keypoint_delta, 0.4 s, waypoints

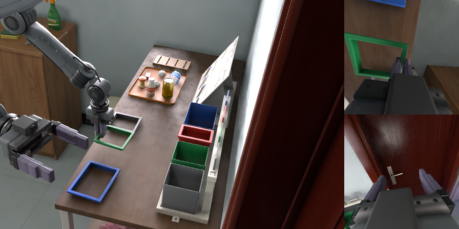R -162 511 529, 90 4 -43, -44 0 -90, 94. L -202 962 1146, 0 100 1, -95 0 33, 10. Base. Camera 1797, 5 59 80, 100 -9 0

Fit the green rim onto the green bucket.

R500500500 L587417417513500489495499497 B500500500
